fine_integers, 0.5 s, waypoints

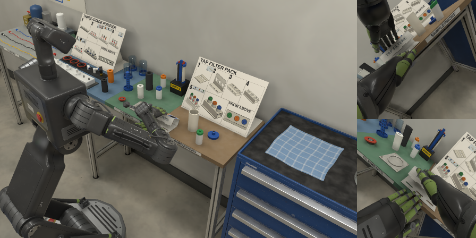R 444 -109 880, 9 15 -99, 92 36 13, 29, tips 56 104 75, 27 144 96, 4 153 102, -18 145 97, -40 122 86. L 382 -112 797, 39 -8 -92, -90 19 -39, 31, tips 55 -104 74, 27 -144 97, 4 -156 99, -18 -146 96, -40 -123 86. Base. Camera -447 -1160 1945, 58 55 -60, 71 -70 4
44436,-10918,88037,-17556,-25782,-2675,2948,5552,10389,7460,2686,14365,9615,444,15310,10190,-1764,14487,9748,-4000,12227,8553,38199,-11185,79686,-17947,22147,-4529,3064,5536,-10411,7395,2680,-14363,9677,444,-15588,9855,-1766,-14603,9618,-3954,-12283,8556,0,0,0

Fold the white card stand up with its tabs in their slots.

42707,-11082,86844,-17683,-26057,-3153,2905,5533,10343,7453,2692,14314,9655,452,15310,10188,-1791,14445,9731,-3914,12283,8561,38175,-11106,79309,-18062,22277,-4341,2666,5605,-10393,7469,2666,-14306,9647,516,-14736,10825,-1753,-14089,10195,-3947,-12237,8591,-4,-13,2
